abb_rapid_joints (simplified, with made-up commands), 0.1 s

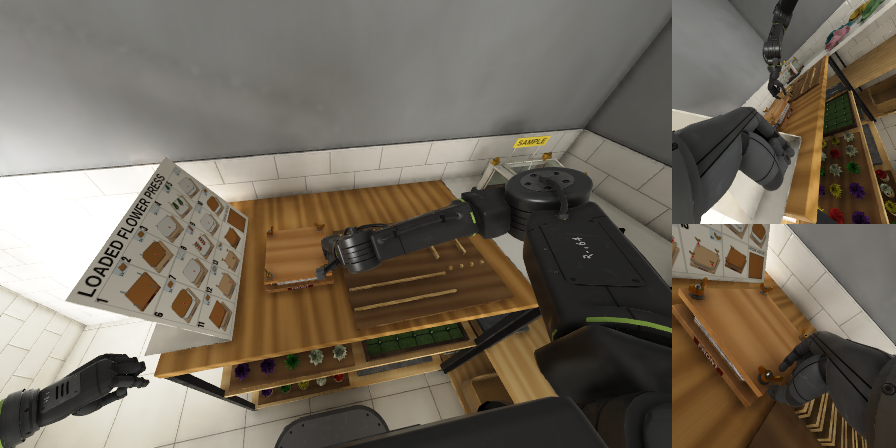R joints 89 36 -114 121 32 -62 91, 477 -56 894, 6 4 -100, 96 26 7, 12, tips 12 22 105, 13 57 105, 5 37 62, -9 34 55, -18 33 50. L joints 85 118 -121 127 146 -41 -100, 266 319 907, 20 -34 -92, -46 80 -39, 0, tips 17 -37 68, 15 -40 104, 5 -37 63, -9 -34 56, -19 -33 51. Torso joints 725. Base. Head -10 46. Camera 132 -12 1397, 69 -12 -72, -17 -99 0
T_ROB_R: MoveAbsJ [89.4,36.4,-113.8,120.8,32.3,-61.7,91.3], v10, fine, tool0;
T_ROB_R: g_MoveTo 12.4;
T_ROB_R: Set_thumb [12.4,21.7,104.5];
T_ROB_R: Set_index [12.9,56.8,105.1];
T_ROB_R: Set_middle [5.5,36.6,62.1];
T_ROB_R: Set_ring [-8.6,33.7,55.2];
T_ROB_R: Set_little [-17.7,33.0,49.7];
T_ROB_L: MoveAbsJ [85.4,118.2,-120.6,126.8,145.5,-40.5,-100.4], v10, fine, tool0;
T_ROB_L: g_MoveTo 0.0;
T_ROB_L: Set_thumb [17.3,-37.2,67.9];
T_ROB_L: Set_index [14.9,-39.7,104.4];
T_ROB_L: Set_middle [4.8,-36.8,63.1];
T_ROB_L: Set_ring [-8.7,-33.8,55.6];
T_ROB_L: Set_little [-18.7,-32.6,50.6];
Set_torso [725.5];
Set_base [0.0,0.0,0.0];
Set_head [-9.8,45.7];

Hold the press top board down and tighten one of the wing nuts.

T_ROB_R: MoveAbsJ [89.9,36.5,-113.5,121.2,33.0,-61.9,91.0], v20, fine, tool0;
T_ROB_R: g_MoveTo 12.5;
T_ROB_R: Set_thumb [12.5,21.0,104.5];
T_ROB_R: Set_index [12.9,56.7,105.1];
T_ROB_R: Set_middle [5.4,36.7,62.5];
T_ROB_R: Set_little [-17.3,33.1,49.9];
T_ROB_L: g_MoveTo 0.5;
T_ROB_L: Set_thumb [17.3,-37.3,68.0];
T_ROB_L: Set_index [14.8,-39.6,105.0];
T_ROB_L: Set_middle [4.8,-36.8,63.0];
Set_base [0.0,0.1,0.0];
